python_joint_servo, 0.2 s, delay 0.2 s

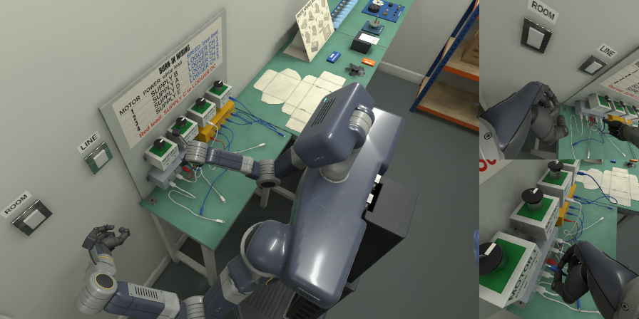R joints -20 38 -14 82 -21 -109 127, 559 -53 200, 48 29 -83, -1 -94 -34, 0, tips 18 35 107, 19 55 108, 7 45 62, -10 43 56, -22 42 51. L joints 57 46 -20 92 74 -100 41, 496 315 371, 8 -87 -48, -94 -23 26, 11, tips 17 -28 106, 17 -66 108, 7 -43 74, -10 -40 66, -21 -39 60. Torso joints 666. Base. Camera 30 464 1216, 28 -51 -81, -86 -51 2
right.servo_j([-0.344, 0.671, -0.250, 1.435, -0.368, -1.903, 2.221])
right.gripper.move(0.000)
right.move_thumb(0.018, 0.035, 0.107)
right.move_index(0.019, 0.055, 0.108)
right.move_middle(0.007, 0.045, 0.062)
right.move_ring(-0.010, 0.043, 0.056)
right.move_little(-0.022, 0.042, 0.051)
left.servo_j([0.997, 0.803, -0.349, 1.610, 1.283, -1.742, 0.721])
left.gripper.move(0.011)
left.move_thumb(0.017, -0.028, 0.106)
left.move_index(0.017, -0.066, 0.108)
left.move_middle(0.007, -0.043, 0.074)
left.move_ring(-0.010, -0.040, 0.066)
left.move_little(-0.021, -0.039, 0.060)
torso.move(0.666)
base.move(0.000, 0.000, 0.000)

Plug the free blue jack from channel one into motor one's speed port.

right.servo_j([-0.341, 0.681, -0.245, 1.422, -0.358, -1.901, 2.211])
right.move_thumb(0.019, 0.041, 0.104)
right.move_index(0.019, 0.049, 0.105)
right.move_middle(0.007, 0.046, 0.063)
right.move_ring(-0.011, 0.043, 0.056)
